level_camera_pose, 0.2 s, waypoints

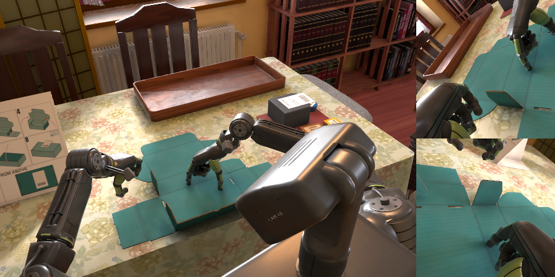R -47 776 842, -6 97 -25, -96 1 27, 59, tips 15 -3 124, 15 97 125, 6 44 74, -10 41 66, -21 39 60. L -249 711 780, 3 99 14, -38 14 -91, 29, tips 16 -16 107, 16 -77 107, 6 -44 74, -10 -40 66, -21 -39 59. Base. Camera 1544, -3 58 81, 100 5 0
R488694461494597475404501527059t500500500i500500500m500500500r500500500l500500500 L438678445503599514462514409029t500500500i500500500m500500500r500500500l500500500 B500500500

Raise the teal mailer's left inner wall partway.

R490698460496597474404503527044t493508501i499485502m500500499 L432682435506599511450513415029m500501499l501501500
